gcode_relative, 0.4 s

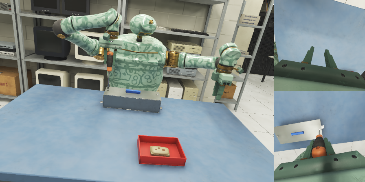R 417 -143 230, 1 0 -100, 8 -100 0, 31. L 519 399 150, -1 0 -100, 100 -1 -1, 36. Base. Camera 1376 -27 463, -93 4 -36, 0 99 12

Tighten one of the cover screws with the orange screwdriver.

T1 G91 G1 X1.6 Y2.1 Z-0.1 A0.3 B0.4 C-47.8 S0.2
